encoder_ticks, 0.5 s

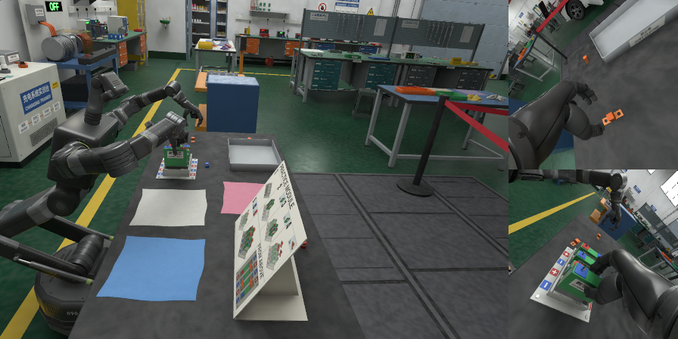R joints 133 39 -94 107 134 -52 -29, 452 -1 928, -2 19 -98, -1 98 19, 22, tips 15 27 124, 24 64 125, 7 65 125, -10 43 56, -22 42 51. L joints 144 90 -99 113 83 -83 29, 477 451 900, 0 -1 -100, -99 -12 0, 49, tips 15 -15 124, 24 -79 125, 6 -79 125, -10 -41 66, -21 -39 59. Torso joints 100. Base. Camera 674 -1367 1513, 9 90 -44, 100 -6 8
3559,2490,973,3263,3571,1456,1715,22,15,27,124,24,64,125,7,65,125,-10,43,56,-22,42,51,3689,3071,923,3329,2989,1103,2381,49,15,-15,124,24,-79,125,6,-79,125,-10,-41,66,-21,-39,59,100,0,0,2048

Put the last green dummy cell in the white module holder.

3550,2489,971,3267,3562,1458,1708,7,17,47,118,22,54,122,6,58,122,-10,43,56,-22,42,51,3689,3071,923,3329,2989,1103,2381,49,15,-15,124,24,-79,125,6,-79,125,-10,-41,65,-21,-39,59,100,0,0,2048
